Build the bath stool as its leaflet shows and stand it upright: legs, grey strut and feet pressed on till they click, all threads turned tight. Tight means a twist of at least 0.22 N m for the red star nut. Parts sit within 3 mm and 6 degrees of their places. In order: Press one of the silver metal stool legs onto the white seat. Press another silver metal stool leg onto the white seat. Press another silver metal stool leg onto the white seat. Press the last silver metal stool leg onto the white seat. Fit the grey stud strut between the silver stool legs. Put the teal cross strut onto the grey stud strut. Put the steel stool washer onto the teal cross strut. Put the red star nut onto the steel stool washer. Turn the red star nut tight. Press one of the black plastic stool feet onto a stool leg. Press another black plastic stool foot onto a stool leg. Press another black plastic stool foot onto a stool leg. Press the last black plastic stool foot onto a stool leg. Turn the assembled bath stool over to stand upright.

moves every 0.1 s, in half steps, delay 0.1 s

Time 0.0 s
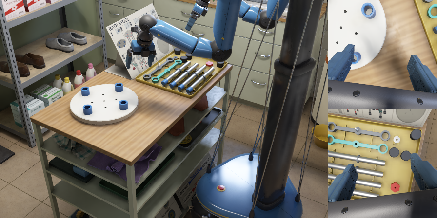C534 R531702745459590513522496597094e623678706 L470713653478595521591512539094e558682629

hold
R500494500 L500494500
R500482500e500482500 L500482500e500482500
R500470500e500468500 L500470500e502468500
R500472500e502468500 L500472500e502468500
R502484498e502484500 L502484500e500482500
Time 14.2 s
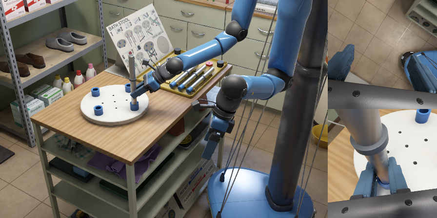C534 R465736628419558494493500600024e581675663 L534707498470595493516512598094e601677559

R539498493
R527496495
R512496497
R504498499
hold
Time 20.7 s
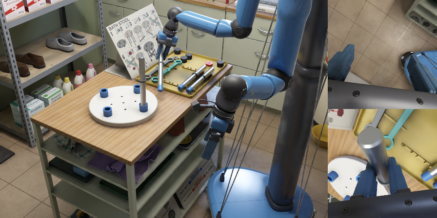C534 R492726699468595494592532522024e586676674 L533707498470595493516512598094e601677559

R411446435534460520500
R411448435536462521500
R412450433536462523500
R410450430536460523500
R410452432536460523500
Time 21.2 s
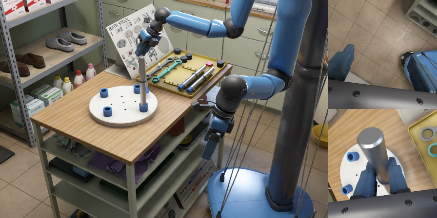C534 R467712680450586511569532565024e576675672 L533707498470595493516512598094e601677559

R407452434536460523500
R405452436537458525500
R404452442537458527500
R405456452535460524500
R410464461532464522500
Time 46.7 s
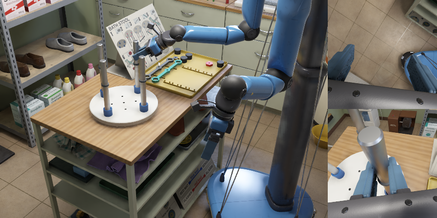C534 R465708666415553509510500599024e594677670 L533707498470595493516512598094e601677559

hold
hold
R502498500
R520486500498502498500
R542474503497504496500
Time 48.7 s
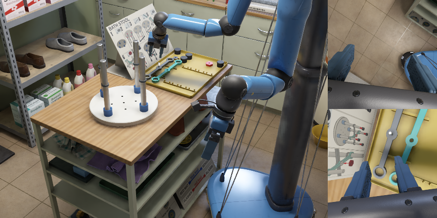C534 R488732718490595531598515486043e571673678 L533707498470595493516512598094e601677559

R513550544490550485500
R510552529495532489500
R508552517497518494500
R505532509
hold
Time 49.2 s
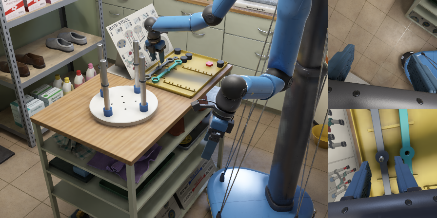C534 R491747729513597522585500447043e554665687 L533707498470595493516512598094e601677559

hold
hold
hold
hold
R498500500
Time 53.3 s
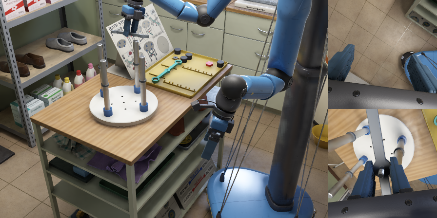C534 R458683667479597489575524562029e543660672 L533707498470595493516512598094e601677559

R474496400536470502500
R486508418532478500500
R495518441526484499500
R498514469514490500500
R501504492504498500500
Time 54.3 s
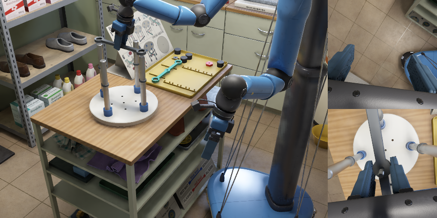C534 R451684642478597514554500584029e537654654 L533707498470595493516512598094e601677559

R502506500500498500500
R502512502
R502514502500498498500
R500518502
R500524500498498500500
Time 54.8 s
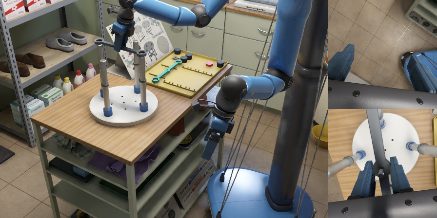C534 R451687642479597514553500585029e537654654 L533707498470595493516512598094e601677559

R502530500
R500536500
R500544500
R502550500
R502552500
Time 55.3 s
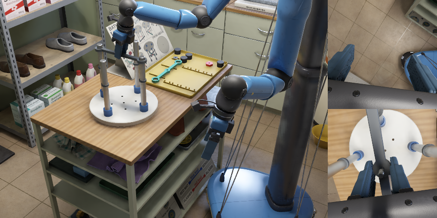C534 R451696642479597513552500585029e539656655 L533707498470595493516512598094e601677559

R500552500
R500550500
R500546500
R500540500
R502534500
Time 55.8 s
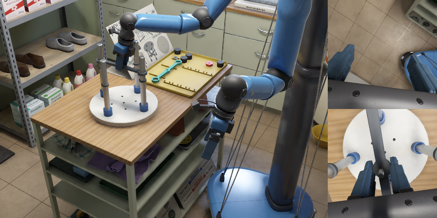C534 R451711642479597513552500585029e541657656 L533707498470595493516512598094e601677559

R502530500
R500526500
R502530500500500500500
R502536500
R500540500
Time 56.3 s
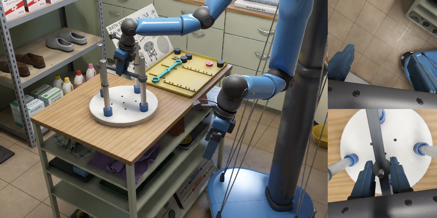C534 R451716642477596513553501585029e541657655 L534707498470595493516512598094e601677559

R500544500
hold
hold
R502536500
hold
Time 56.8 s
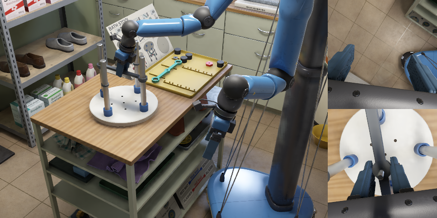C534 R451717642477596514553501585029e541657655 L534707498470595493516512598094e601677559

hold
R502510500
R502492500499500496514
R498486500
R498486500
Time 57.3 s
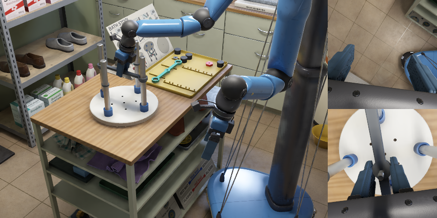C534 R451717642478597513553500585029e542658655 L533708498470595493516512598094e601677559

hold
hold
hold
R500496500
R498472500
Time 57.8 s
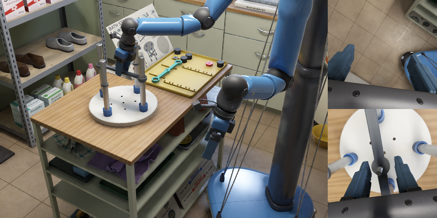C534 R452715642478597513553500585043e541658655 L534707498470595493516512598094e601677559

R498442504
R496420516500504502500
R494414534497508508500
R488430563494514515500
R485456591491524523500
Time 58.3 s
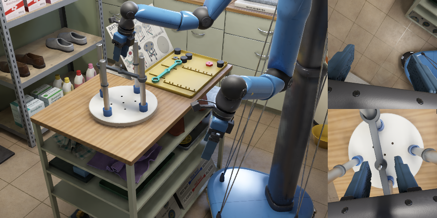C534 R450697647474596512556504583043e541658657 L533707498470595493516512598094e601677559

R488484613487534527500
R499506623483542526500
R520526617479548522500
R543542606478552515500
R563558590479554507500
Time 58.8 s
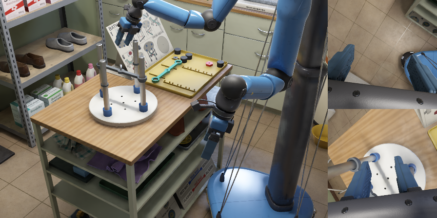C534 R451697678458590511579530554043e551665670 L533707498470595493516512598094e601677559

R577568578480554498500
R586576569483554490500
R593580566486554482500
R595580564491554477500
R593578566495554473500
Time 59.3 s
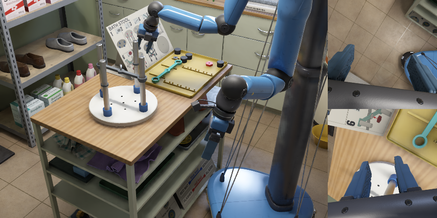C534 R474717698472595515596528502043e567672675 L533707498470595493516512598094e601677559

R592576570497554471500
R588570571501554472500
R578568568505548472500
R563566560507538477500
R541564541504526484500
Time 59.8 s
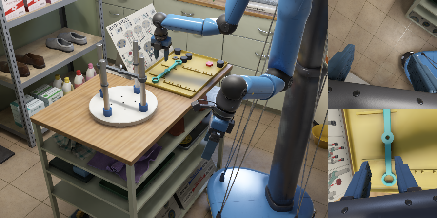C534 R498738717506598521589504455043e570673679 L533707498470595493516512598094e601677559

R523558525503514492500
R511536511502506496500
hold
hold
hold
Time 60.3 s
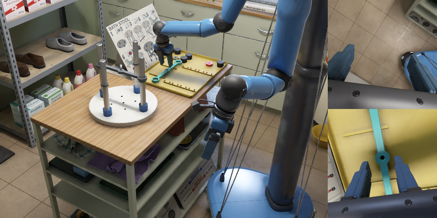C534 R502748722514597522584500446043e567672681 L533707498470595493516512598094e601677559

hold
hold
R501510504
R501522506
R501528506
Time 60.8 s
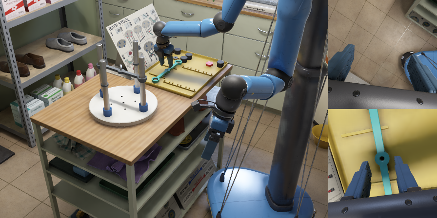C534 R503749722514597522584500447043e567672681 L533707498470595493516512598094e601677559

R503530504500498500500
R503530504
R501526504
R501518504
R502510502500500500460
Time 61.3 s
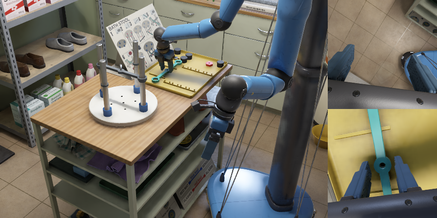C534 R503757724514597522585500447043e564670683 L533707498470595493516512598094e601677559

R500506500500500500460
R500502500500500500460
R500498500500500500460
hold
hold
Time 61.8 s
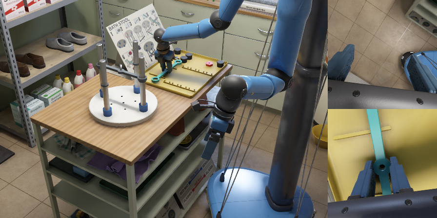C534 R503758724514597522585500447029e563670683 L533707498470595493516512598094e601677559

R500496498500502500500
R493472493500508502500
R481444488499518506500
R466424480497534512500
R453416472496548516500
R444416465494560519500
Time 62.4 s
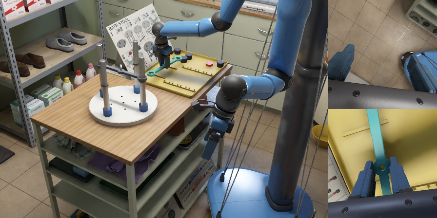C534 R499747721512597519576504435028e565671682 L533707498470595493516512598094e601677559

R440416462491568521500
R444416463487570521500
R450414462485570520500
R457414460483572520500
R463414457481572520500
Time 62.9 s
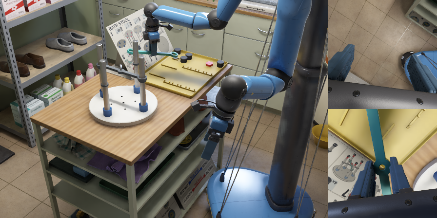C534 R484724711500600506521506403028e560669682 L533707498470595493516512598094e601677559

R471416454480572518500
R478418451478572515500
R483422443474572513500
R487426438472570511500
R492432431471570507500
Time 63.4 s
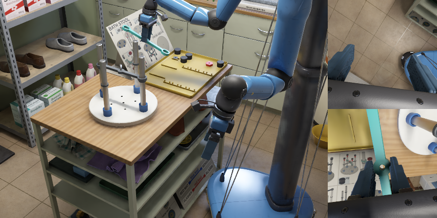C534 R476701697483598493454485412028e559669681 L533707498470595493516512598094e601677559

R494438421469570504500
R495446413468570498500
R493454408468570494500
R486462404471568490500
R478470401472566484500
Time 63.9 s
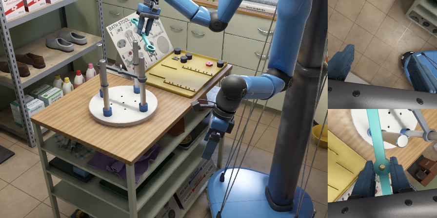C534 R474684675472594481412467467028e559669676 L533707498470595493516512598094e601677559

R466480403474566479500
R451486409479566475500
R437494420483562474500
R430502433487554474500
R435514452493544477500
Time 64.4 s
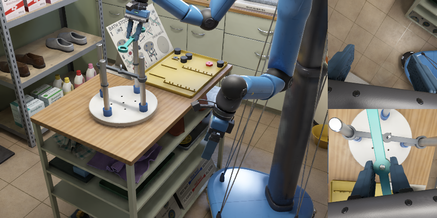C534 R463680649478595478406486531028e546662667 L533707498470595493516512598094e601677559

R449520470496532481500
R473514487497516492500
hold
R502500502
R502500502500500500500
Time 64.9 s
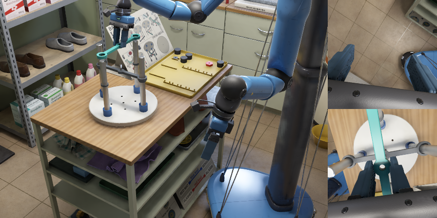C534 R451683641486597478416500554028e535654663 L533707498470595493516512598094e601677559

hold
hold
R498504502
R498510502
R498514502
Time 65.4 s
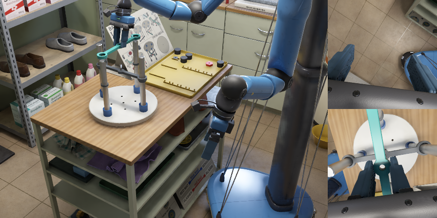C534 R451683642486597478416500554028e535654663 L533707498470595493516512598094e601677559

R500516500502498500500
R500520500
R500528500500500500500
R500536500
R500540500
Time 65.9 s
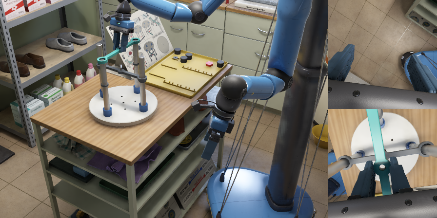C534 R451689642486597479415500553028e536654663 L533707498470595493516512598094e601677559

R500542500
R502542500
R502538500
R500534500
R500528500
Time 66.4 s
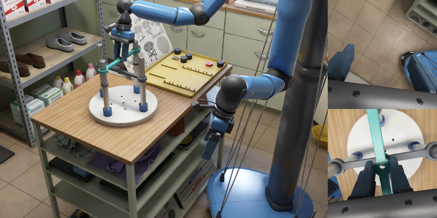C534 R451701642487597478415500553028e538656664 L533707498470595493516512598094e601677559

R502524500
R500524502
R500524502
R500522500
R500520500
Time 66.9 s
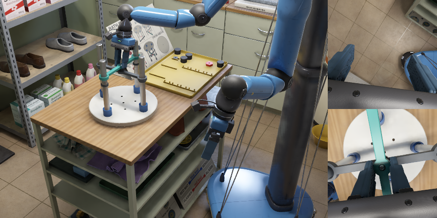C534 R451709642486597478415500553028e538657664 L533707498470595493516512598094e601677559

R500512500
R500506500
hold
hold
hold
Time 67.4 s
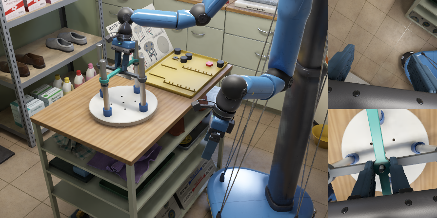C534 R451711642486597478415500553028e538657664 L533707498470595493516512598094e601677559

R500502500
R500500500500500500514
hold
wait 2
R502494500
R502468500
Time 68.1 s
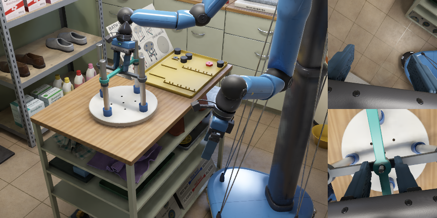C534 R451711642486597478415500553042e538657664 L533707498470595493516512598094e601677559

R502440500
R507418507502504502500
R520406517503508504500
R538412535503514508500
R554428555504522513500
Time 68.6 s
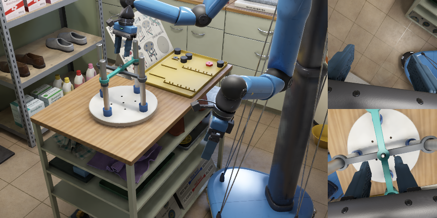C534 R454692644482596481418496557042e540658664 L533707498470595493516512598094e601677559

R565454579503530512500
R571478597501536512500
R567502607499538510500
R563518612495538505495
R561530614494540501500
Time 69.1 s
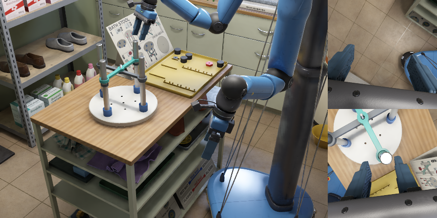C534 R472684668466594489440488579042e558669671 L533707498470595493516512598094e601677559

R559540612492540497500
R555546612491538495500
R555550612491538495500
R555554610491540493500
R555556608491540491500
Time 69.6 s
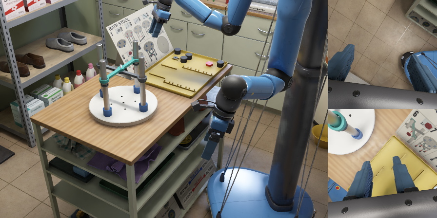C534 R487696699466594493473497596037e574674677 L533707498470595493516512598094e601677559

R556560606493540491500
R556562604495540489500
R556564604497540490500
R554568603497540492500
R552572601499540494500
